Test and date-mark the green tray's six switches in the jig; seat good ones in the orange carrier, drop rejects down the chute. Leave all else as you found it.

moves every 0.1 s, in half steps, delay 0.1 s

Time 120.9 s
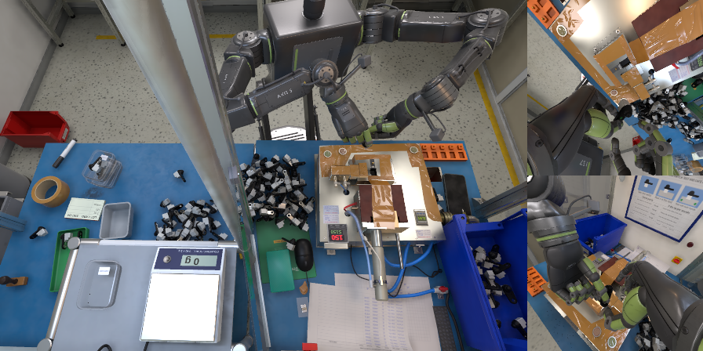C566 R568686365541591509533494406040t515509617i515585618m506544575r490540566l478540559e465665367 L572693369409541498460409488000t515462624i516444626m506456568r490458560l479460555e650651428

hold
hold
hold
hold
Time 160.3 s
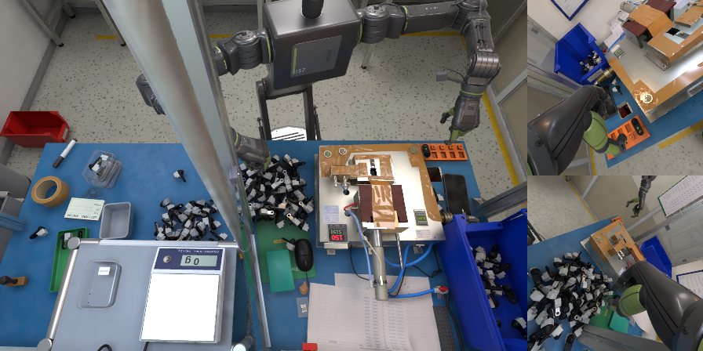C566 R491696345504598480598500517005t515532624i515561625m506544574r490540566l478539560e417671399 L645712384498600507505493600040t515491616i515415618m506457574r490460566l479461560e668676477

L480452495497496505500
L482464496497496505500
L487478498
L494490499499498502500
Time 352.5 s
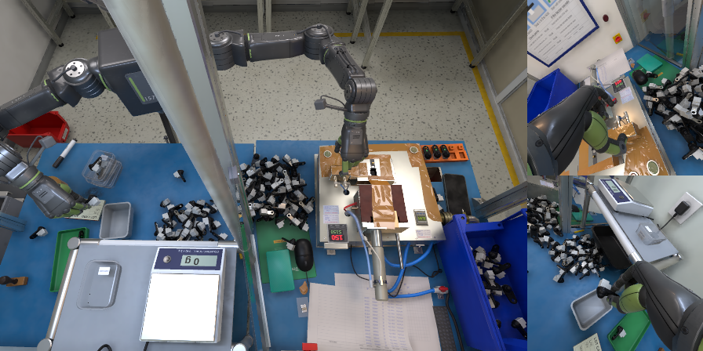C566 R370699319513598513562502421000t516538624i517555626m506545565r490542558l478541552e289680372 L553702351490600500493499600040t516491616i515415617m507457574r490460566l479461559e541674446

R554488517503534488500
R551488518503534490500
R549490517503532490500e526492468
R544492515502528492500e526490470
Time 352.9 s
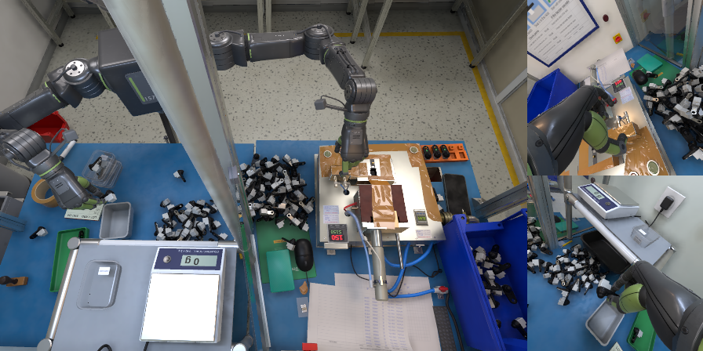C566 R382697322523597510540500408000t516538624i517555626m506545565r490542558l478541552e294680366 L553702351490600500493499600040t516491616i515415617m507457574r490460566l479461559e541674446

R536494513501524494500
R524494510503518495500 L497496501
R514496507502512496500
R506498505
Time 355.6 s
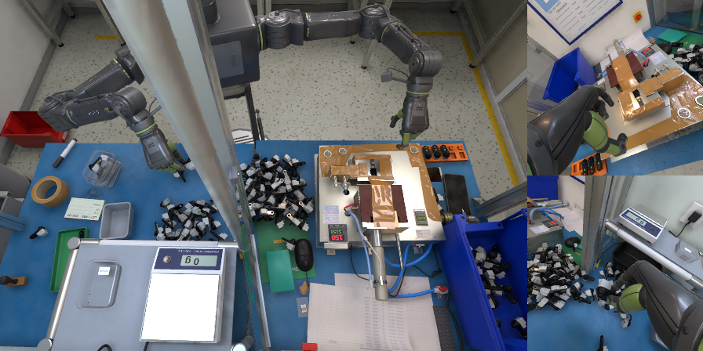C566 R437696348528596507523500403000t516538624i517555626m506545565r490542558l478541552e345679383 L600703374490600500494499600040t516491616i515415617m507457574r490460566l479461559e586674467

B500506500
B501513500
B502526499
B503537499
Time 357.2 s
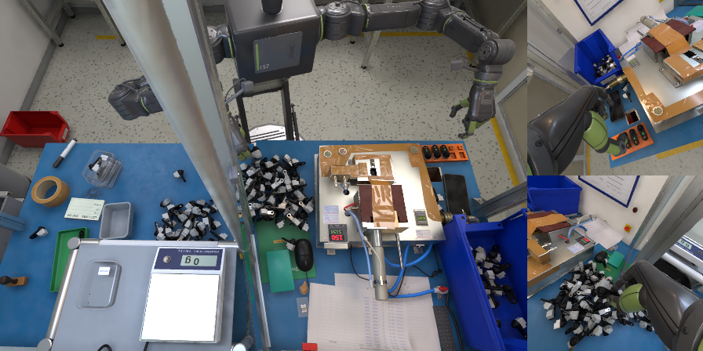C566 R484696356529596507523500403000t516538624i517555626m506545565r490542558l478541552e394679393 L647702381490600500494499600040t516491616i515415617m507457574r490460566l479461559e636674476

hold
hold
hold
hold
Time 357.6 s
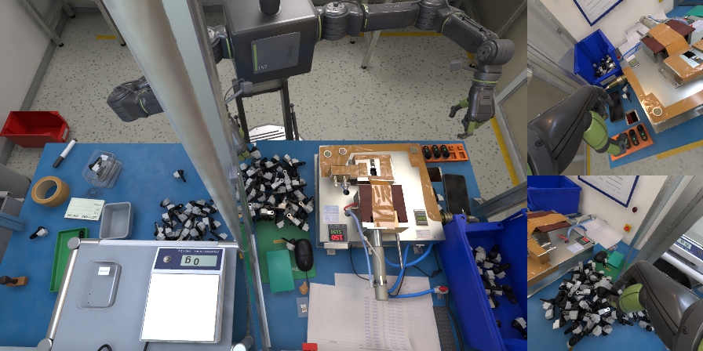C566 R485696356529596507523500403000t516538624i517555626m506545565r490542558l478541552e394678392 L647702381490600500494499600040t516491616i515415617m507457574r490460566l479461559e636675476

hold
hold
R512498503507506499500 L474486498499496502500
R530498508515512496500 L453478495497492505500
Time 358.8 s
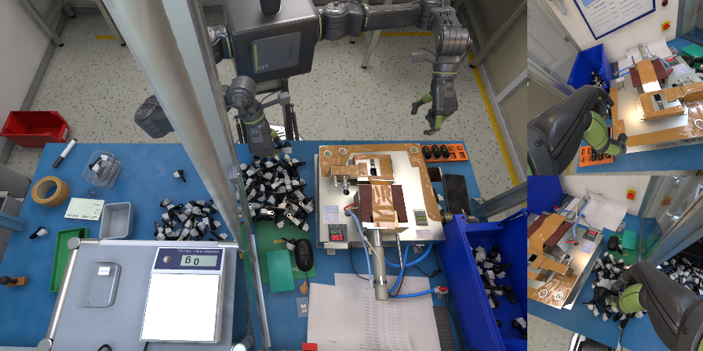C566 R510695361543584532495537407000t516538624i517555626m506545565r490542558l478541552e418676376 L610690377479597490475504597040t516491616i515415617m507457574r490460566l479461559e636673474

R558498513529522494500e558494481 L397482488495484511500e497478461
R558498513529522492500e556496485 L399486489495486511500
R558498513529524492500e553500488 L401490489495486511500
R558498513529522492500 L409496491495486511500
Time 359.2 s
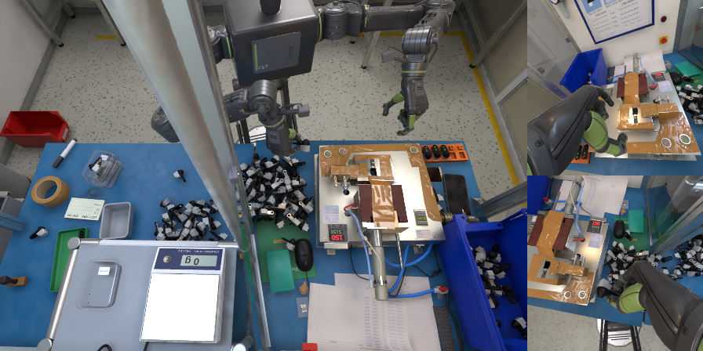C566 R524695363553574541482557420000t516538624i517555626m506545565r490542558l478541552e431676371 L588687374473595484463506593040t516491616i515415617m507457574r490460566l479461559e635668465

R558498513529522492500 L421498493497488510500
R557498515528522493500 L435498493497490507500
R559500515529522494500 L449500495497492505500
R557498515530522493500 L465500499497496505500
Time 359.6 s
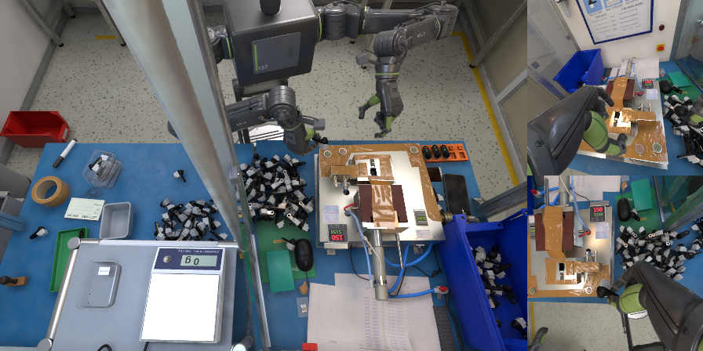C566 R539695366565560546472576441000t516538624i517555626m506545565r490542558l478541552e445677369 L572687372469592478454506589040t516491616i515415617m507457574r490460566l479461559e632664452

R557498515529524492500 L480498499
R557498515528524493500
R557498515528522493500
R556498514526520493500
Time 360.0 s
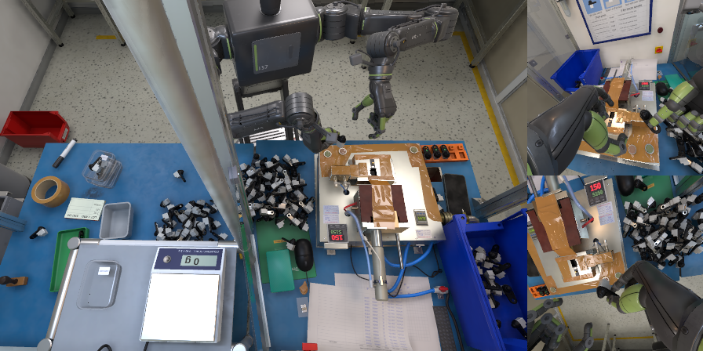C566 R552694369575548546468587462000t516538624i517555626m506545565r490542558l478541552e453679369 L569687371468592477454506588040t516491616i515415617m507457574r490460566l479461559e631664451

R545498513523518493500
R535498510521516494500
R525498508515512496500
R517498506508506497500
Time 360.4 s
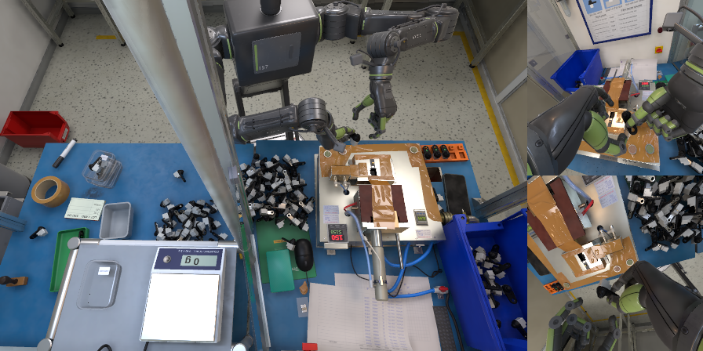C566 R562694371583537542468593481000t516538624i517555626m506545565r490542558l478541552e461682370 L569687371468592477454506589040t516491616i515415617m507457574r490460566l479461559e631664451

R507498503504504497500
hold
R496496503500500500500
hold
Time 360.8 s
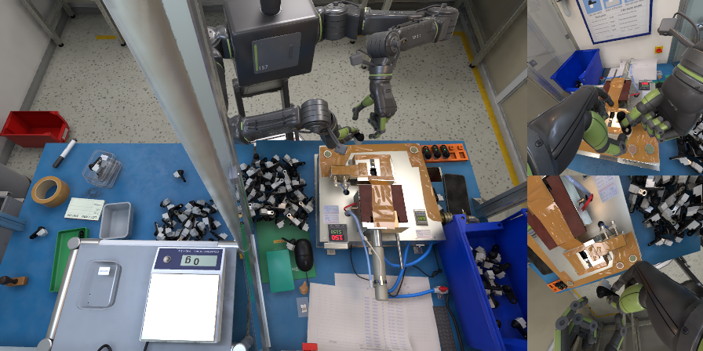C566 R564694371584535541469594485000t516538624i517555626m506545565r490542558l478541552e463683370 L569687371468592477454506589040t516491616i515415617m507457574r490460566l479461559e631664451

hold
hold
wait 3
L493504501501498494500
L489512499502496487500
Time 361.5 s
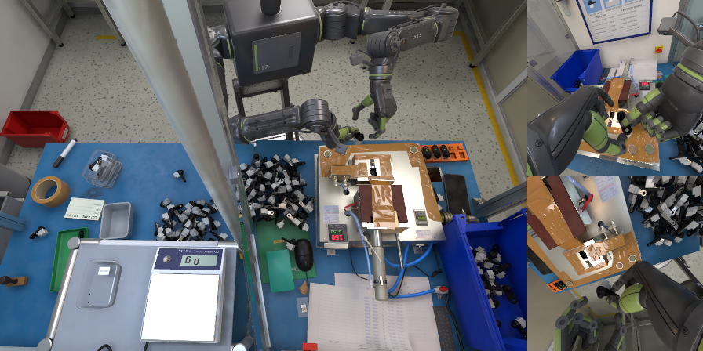C566 R564694371584535541468594484000t516538624i517555626m506545565r490542558l478541552e463682370 L569687371468592477454506588040t516491616i515415617m507457574r490460566l479461559e631664451

L487514498503496486500
L487514498502494487500
L487518498501496489500
L487522498500498491500
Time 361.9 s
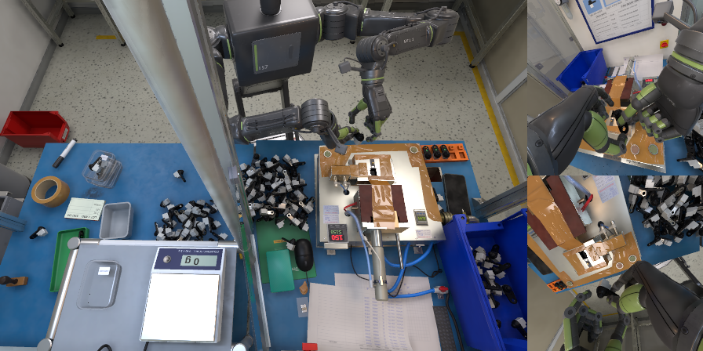C566 R564694371584535541468594485000t516538624i517555626m506545565r490542558l478541552e463682370 L567691370479595478451510587040t516491616i515415617m507457574r490460566l479461559e629663444

L490522497501498494500
L492518498e495496491
L496510500e500496500
Le502502501
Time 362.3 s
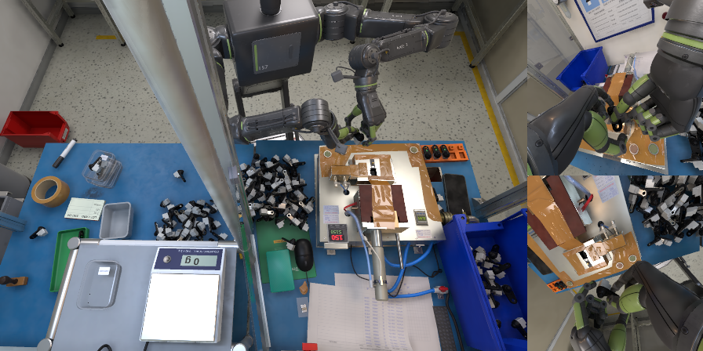C566 R564694371584535541468594484000t516538624i517555626m506545565r490542558l478541552e463682370 L567696370482596478451511586040t516491616i515415617m507457574r490460566l479461559e628662442

hold
hold
Lt500495493i500505493
hold
Lt500495493i500504493
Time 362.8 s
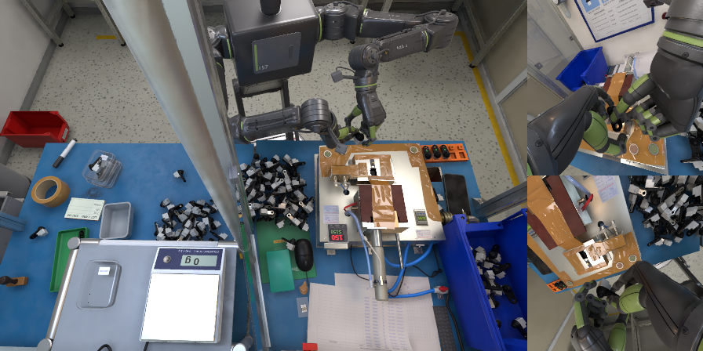C566 R564694371584535541468594484000t516538624i517555626m506545565r490542558l478541552e463682370 L567696370482596478451511586036t516488613i515419614m507457574r490460566l479461559e628663442

Lt500500501i500500501
Lt499498503i500503502m500500499r500500498l500500499
Lt499497503i500504502m500500497r500500497l500500497
Lt500495500i501505499
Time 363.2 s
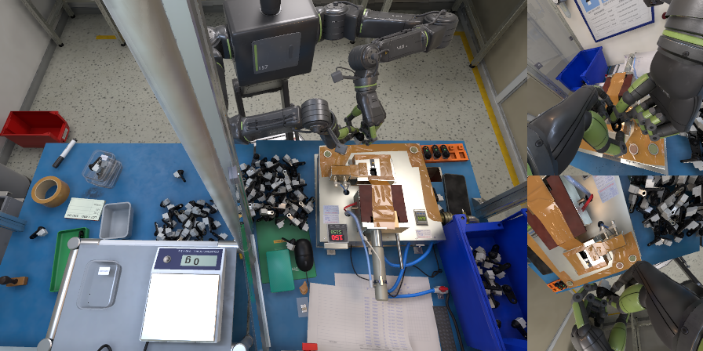C566 R564694371584535541468594484000t516537625i517554626m506545565r490542558l478541552e463682370 L566696370482596478451511586035t515488611i515419612m507457574r490460566l479461559e628663442

Lm500500497r500500497
Lm500500497r500500497l501499498
Lt500496499m500500497l501499498
Lm500500497r500500497l501499498
Rt501504499i500496498 Lm500500497l500500498
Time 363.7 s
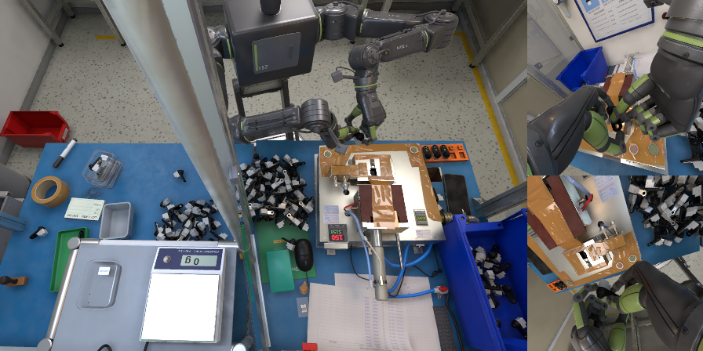C566 R564694371584535541468594484000t516537625i517554626m506545565r490542558l478541552e463682370 L567696370482596478451511586033t515487612i516420612m507456568r491460561l479460555e628663442

Rt500501500i500499500
Rt500498500i500502500 Lm500499498r499499498l500499498
Rt500496500i500504500
Rt500493499i499508499m500499502r500500502l500500501
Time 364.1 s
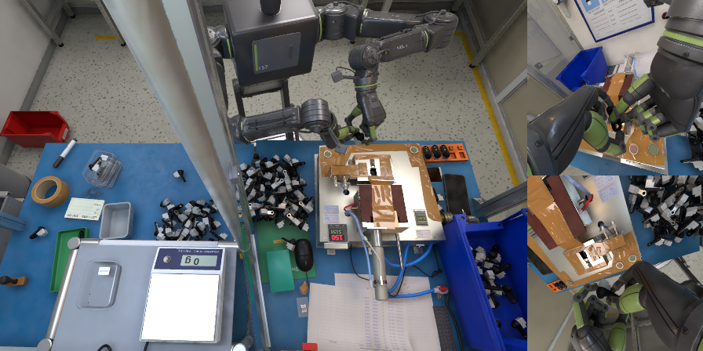C566 R564694371584535541468594484000t516536625i517556626m506545565r490542558l478541552e463682370 L567696370482596478451511586033t515487611i516420612m507456566r490460559l479459553e628663442

Ri499507499m500500502r500500503l501498503
Rt500498500i499504500m500498505r500499504l500499503 Lt501496499m500500499r500498499
Rt499501500i499500500m500498505r500500504l501497504
Rm500499504
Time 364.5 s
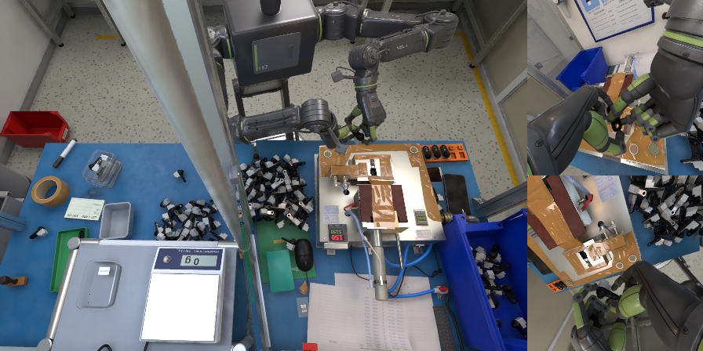C566 R564694371584535541468594484007t516530624i516563626m506543568r490541561l478540555e463682370 L567696370482596478451511586034t515487611i516420612m507455565r490458558l479459552e628663442

Rm500500503r500500502l501499503
R488494497m500500502r500500502
R472488489m500500502
R455482483498498499500m500501502l500500501
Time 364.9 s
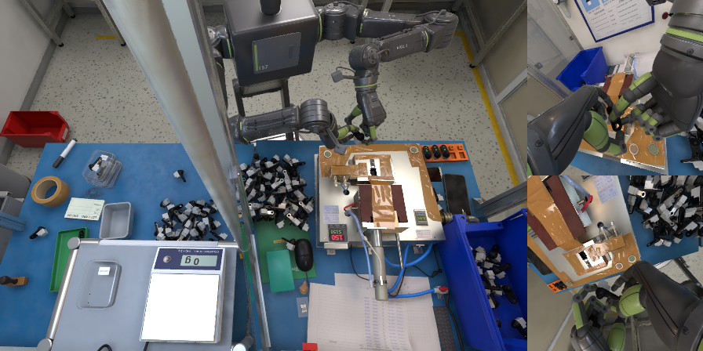C566 R563693370584535541468594484005t515532624i516562625m506543572r490541564l479539558e463682370 L567696370482596478451511586034t516487611i516420612m507455564r490458557l479459552e628663442

R442480476494496499500r500499501
R451488483486492497500 L501500498501504498500
R470504497476486495500r500499501 L509506491504510495500
R488518507472482493500e476508499 L520512485506514492500
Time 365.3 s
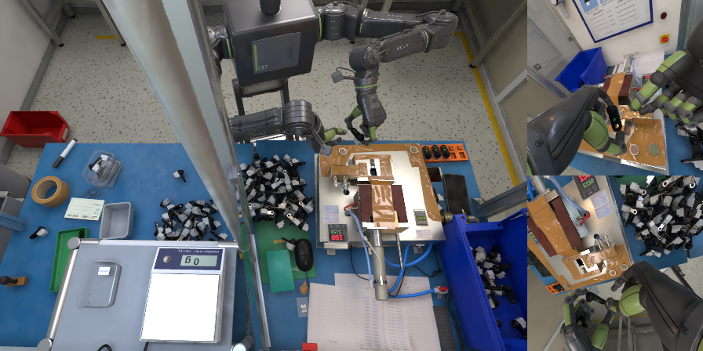C566 R553691366583537542471593476005t515532624i515562625m506544574r490541565l479538559e455682369 L567696369482596479453510588034t516487611i516420612m507455564r490458557l479459552e628663442

R495522511470482492500e476506499 L528518480509520491500
R497522512469482491500e482510500 L532522475510524489500
R496522513468482493500 L533524474511526487500
R494520513470482494500 L534522472511528487500
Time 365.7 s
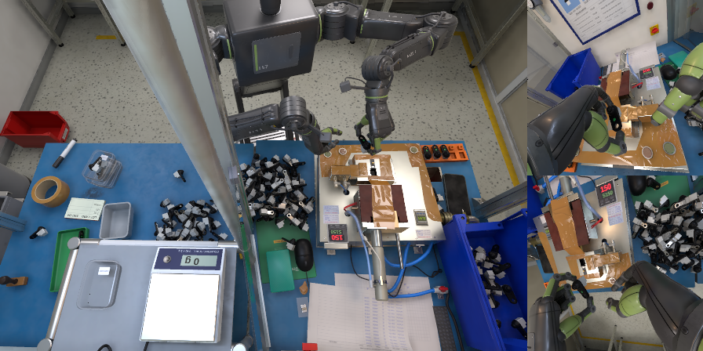C566 R552696368579543545481585452005t515532624i515562625m506544574r490540566l479538559e449684369 L574701364487598488468507594034t516487611i516420612m507455564r490458557l479459552e629665444

R495522511470482494500 L534524472511528487500
R497522512469482491500 L531526473511526487500
R496520513469482491500 L527528476511524487500
R494520513470482492500 L525534481510522489500
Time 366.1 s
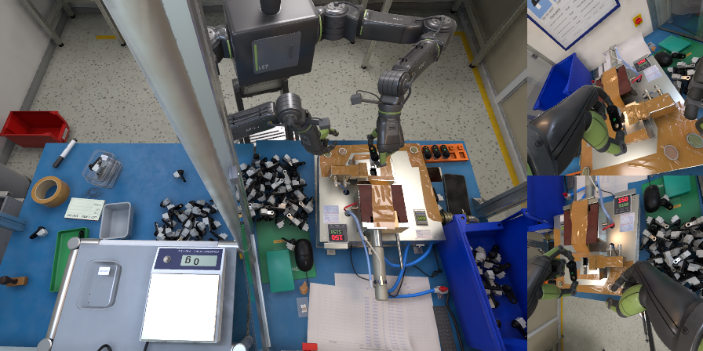C566 R551701370575550544493572431005t515532624i515562625m506544574r490540566l479538559e446687369 L581707358494600499488500599034t516487611i516420612m507455564r490458557l479459552e629667443

R494522513470482492500 L519538485506518492500
R494522513468482493500 L511538492503510495500
R496522513468482493500 L504528497502504496500
R496520513470482492500 L500516500
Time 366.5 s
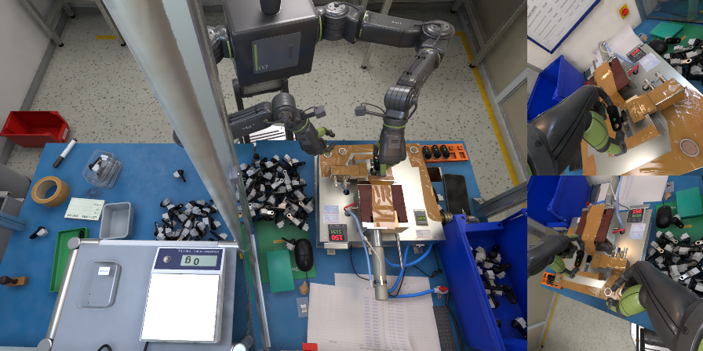C566 R550707373571556542507554416005t515532624i515562625m506544574r490540566l479538559e442691370 L586716355500600504499496600034t516487611i516420612m507455564r490458557l479459552e629670441

R494520513470482492500 L497504501
R494522513470484492500
R494522513470484492500e481514506
R497518512472484493500
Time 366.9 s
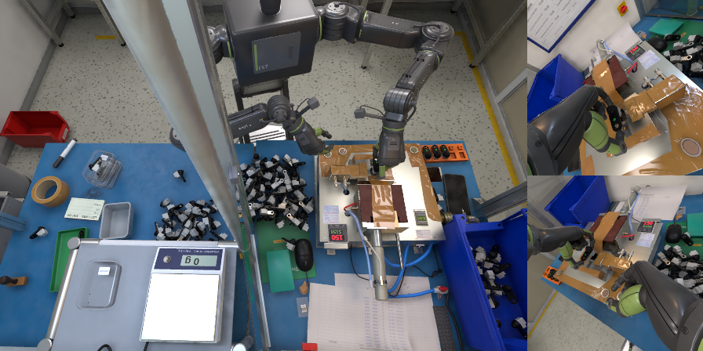C566 R550712375569562538522533408005t515532624i515562625m506544574r490540566l479538559e438695372 L586717355500600505499495600034t516487611i516420612m507455564r490458557l479459552e629671441

R496514509478488494500
R497512507484490497500 L497498501
R497508505487492498500
R497504505493496497500
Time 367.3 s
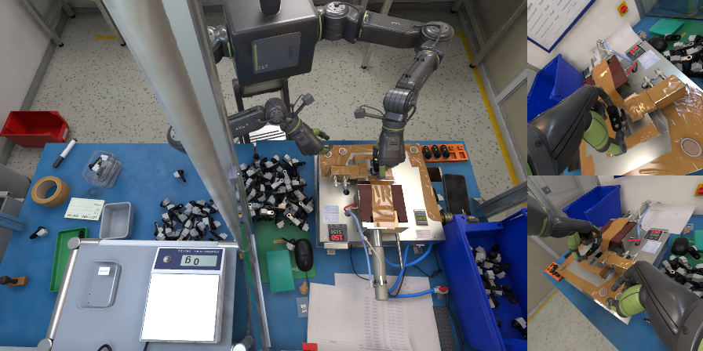C566 R549716377567565535531517407005t515532624i515562625m506544574r490540566l479538559e435698373 L586717355500600505499495600034t516487611i516420612m507455564r490458557l479459552e629671441

hold
hold
R497496501
hold
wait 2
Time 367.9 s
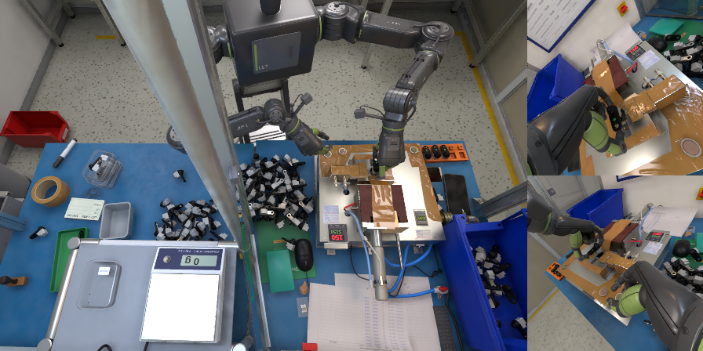C566 R549716377568565534532515407005t515532624i515562625m506544574r490540566l479538559e434698373 L586717355500600505499495600034t516487611i516420612m507455564r490458557l479459552e629671441

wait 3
L497504505493502497500
L497508507489502495500
L496508509491502496500
L497504507493500497500
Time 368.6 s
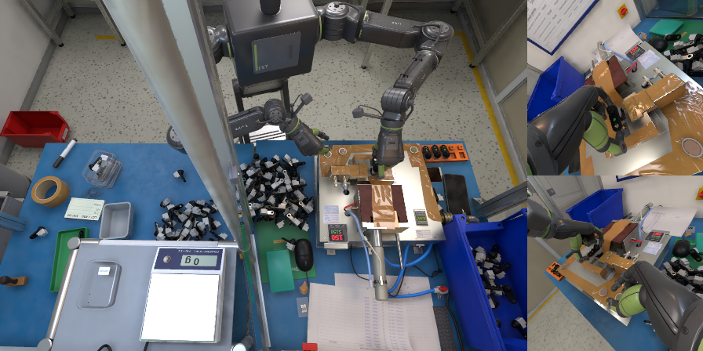C566 R549716377568565534532515407005t515532624i515562625m506544574r490540566l479538559e434698373 L586718356502600500500500600034t516487611i516420612m507455564r490458557l479459552e630672443

L498506504
L497508501
L497508496
L497506496
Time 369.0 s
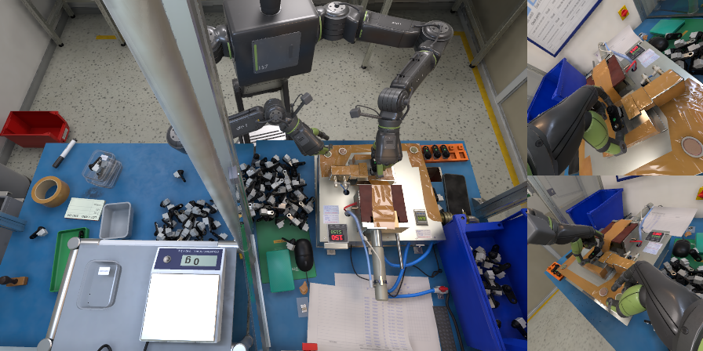C566 R549716377568565534532515407005t515532624i515562625m506544574r490540566l479538559e434698373 L586721356504600497500503600034t516487611i516420612m507455564r490458557l479459552e630674443

L496506498
L497508501e500496500
L496506503
L498504504
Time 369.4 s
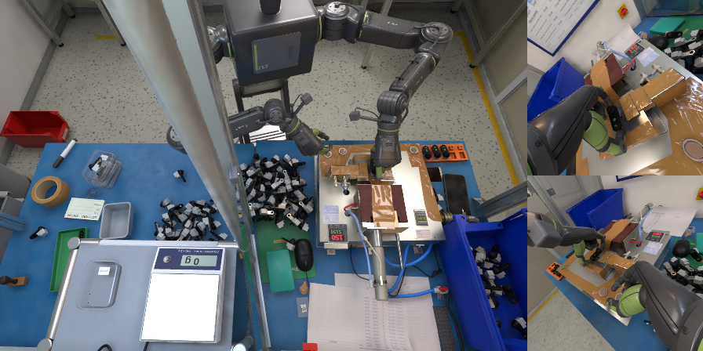C566 R549716377568565534532515407005t515532624i515562625m506544574r490540566l479538559e434699373 L586723355504600497500503600034t516487611i516420612m507455564r490458557l479459552e630673443

hold
hold
hold
hold
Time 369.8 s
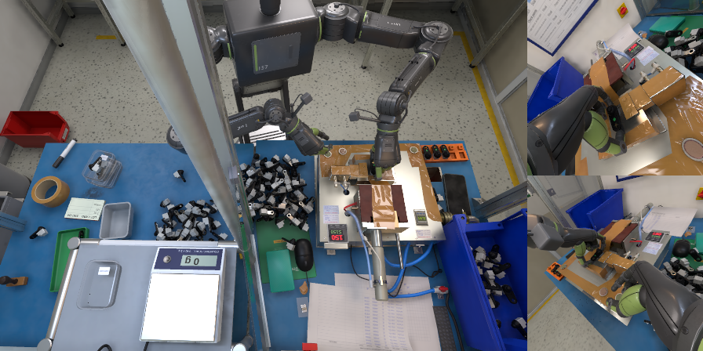C566 R549716377568565534532515407005t515532624i515562625m506544574r490540566l479538559e434699373 L586723355504600497500503600034t516486611i516420612m507455564r490458557l479459552e630673443

hold
Lt501498500i500502499
Lt500500501i500501500
Lt500502503i500498504
Lt499504506i500497506
Lt499503505
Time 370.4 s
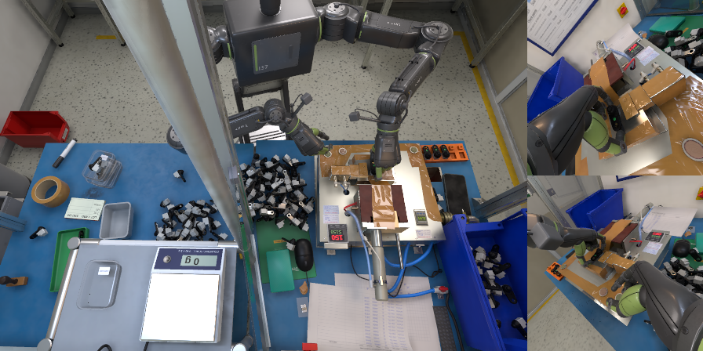C566 R549716377568565534532515407005t515532624i515562625m506544574r490540566l479538559e434699373 L586723355504600497500503600035t516487612i515418614m507455564r490458557l479459552e630673443

hold
Lt498504503
hold
L499506502t500505502
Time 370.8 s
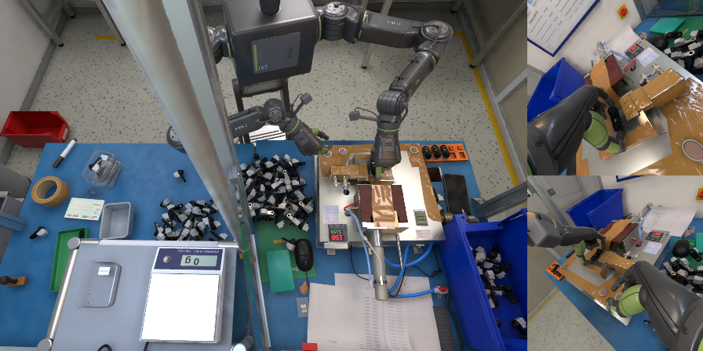C566 R549716377568565534532515407005t515532624i515562625m506544574r490540566l479538559e434699373 L585722355504600497500503600036t515487615i515417618m507455564r490458557l479459552e630673443

L501506503t501506502
L501502503
L501496503t502506501
L502486505498500499500
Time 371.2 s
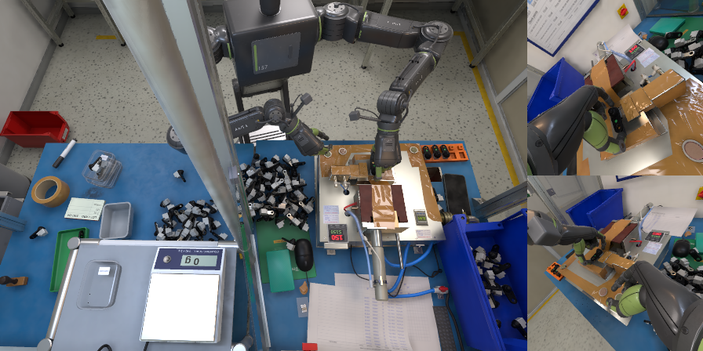C566 R549716377568565534532515407005t515532624i515562625m506544574r490540566l479538559e434699373 L585721355504600498500502600039t515490617i515417618m507455564r490458557l479459552e630673443

L505472509
R498500504498500504500 L521472521496500500500t500499500m500501503r500500502l500501502
R499508502497498512500 L543494539493500501500i500499500m500500506r500500504
R501514503497496521500 L565512554492502503500m500500506l500502505
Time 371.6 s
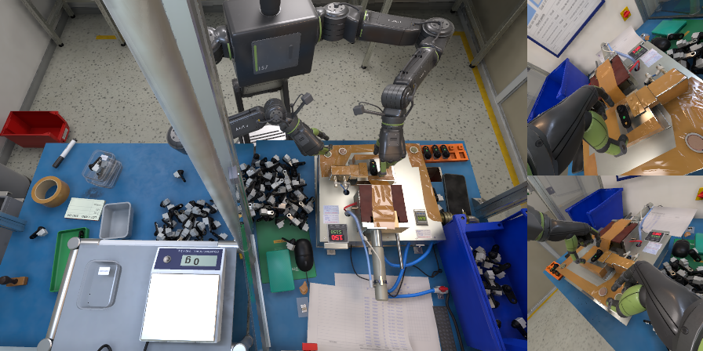C566 R549717377566567534532515407005t515532624i515562625m506544574r490540566l479538559e434698373 L589718358504600496500504600041t516493617i515417618m507456566r490458558l479459553e631672446

R505518504496496527500 L575520561490502502500m500500506r500502506
R505520503494496526500 L576522564490500502500m500501504r500502504l500501504
R502518501496496522500e529472492 L576522564490500502500m500501503r500502503
R497514501498496519500 L573520560490500502500r500500502
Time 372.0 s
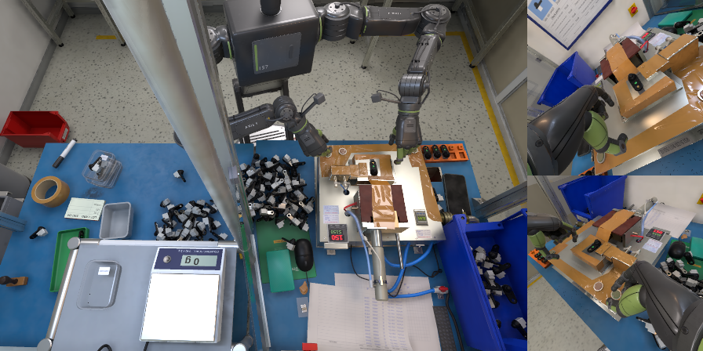C566 R550722377552579533532518407005t515532624i515562625m506544574r490540566l479538559e441694371 L606723371502599488501511599040t516492617i515416618m507457573r490460564l478461558e636677468

R497510501497496514500 L570518558493500501500l501500501
R499506502498498508500 L562518555493500501500r500500501
L553514546493500501500
L541510535496500500500
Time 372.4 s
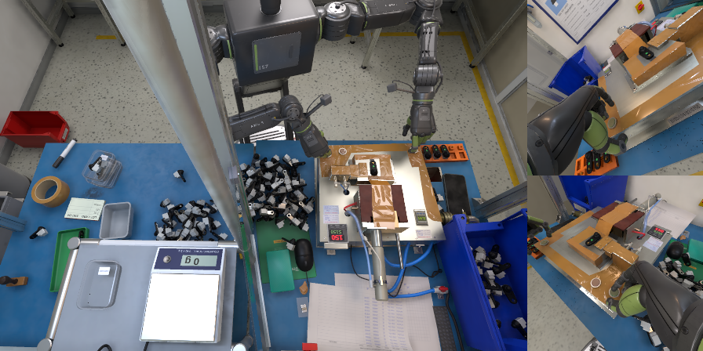C566 R550724377544583533532520408005t515532624i515562625m506544574r490540566l479538559e445690370 L621727382501598482501518598040t516492617i515416618m507457574r490460566l479461559e635679488

L526506524497500501500
L515502514
hold
L499498502
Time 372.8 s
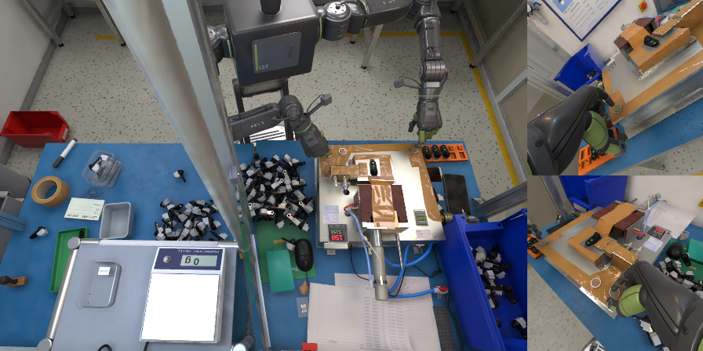C566 R550724377544583533532520407005t515532624i515562625m506544574r490540566l479538559e445690370 L627729387500598480501520598040t516492617i515416618m507457574r490460566l479461559e633679495

hold
R496498503
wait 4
L496496500
hold
hold
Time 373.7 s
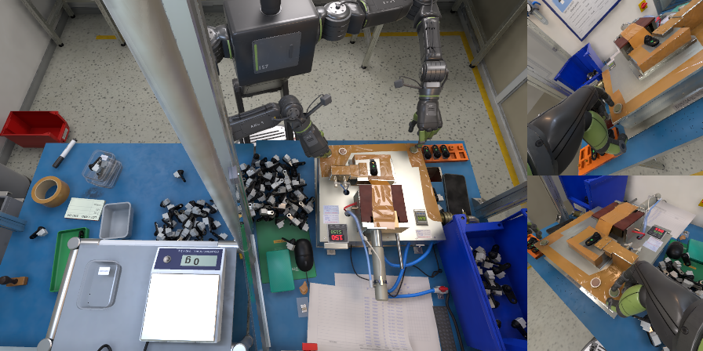C566 R550724377544583533532520407005t515532624i515562625m506544574r490540566l479538559e445690370 L627729386500598480501520598040t516492617i515416618m507457574r490460566l479461559e633679495

hold
R499512502 L497512501
R499524502 L497526501
R497526501 L497526501
R497518501 L497518501
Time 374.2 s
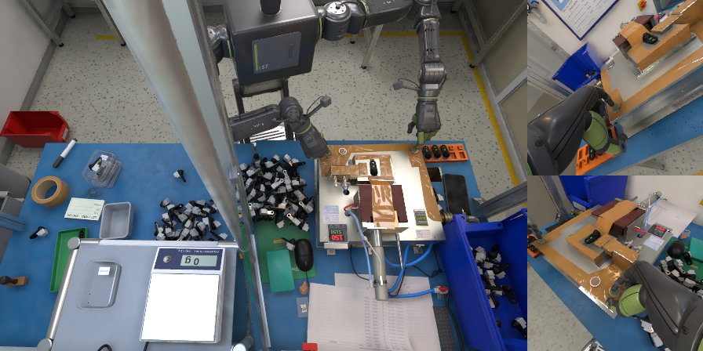C566 R550727377544583533532520408005t515532624i515562625m506544574r490540566l479538559e445692370 L627732386500598480501520598040t516492617i515416618m507457574r490460566l479461559e633679494

R497510501 L496512503t499500499i499499500
R496506503
hold
Ri499502500 Li500499501
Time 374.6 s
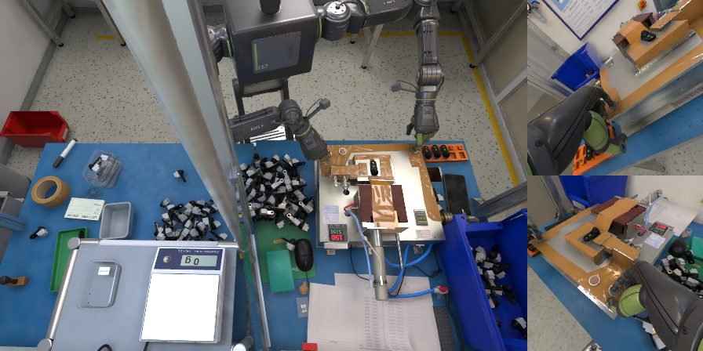C566 R550729377544583533532519407005t515532624i516560625m506544574r490540566l479538559e444693370 L626733386500598479501521598040t515491616i515415617m507457574r490460566l479461559e633679494

hold
Ri499502501
Ri499503501
Li501499501
hold
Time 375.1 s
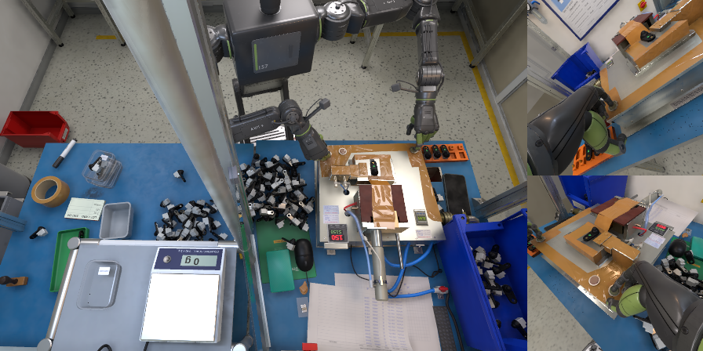C566 R550729377544583533532519407005t515532624i516560625m506544574r490540566l479538559e444693370 L626733386500598479501521598040t515491616i514415617m507457574r490460566l479461559e633679494

Ri498503501
Li500499502
Ri498504501
Li500499502
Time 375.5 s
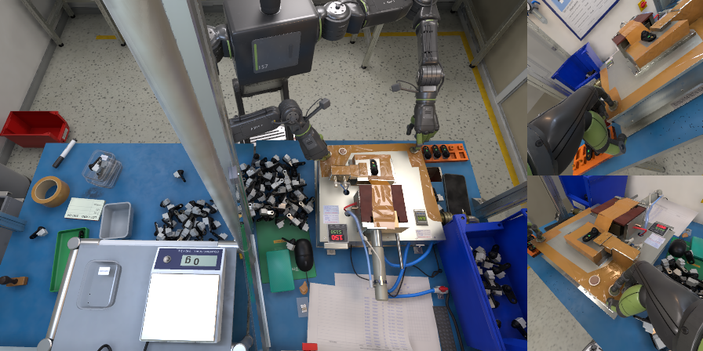C566 R550729377545583533532519407005t515532624i515561625m506544574r490540566l479538559e444693370 L627733386500598478501522598040t515491616i515415617m507457574r490460566l479461559e633679494

hold
Li501498501
hold
Ri498504501
hold
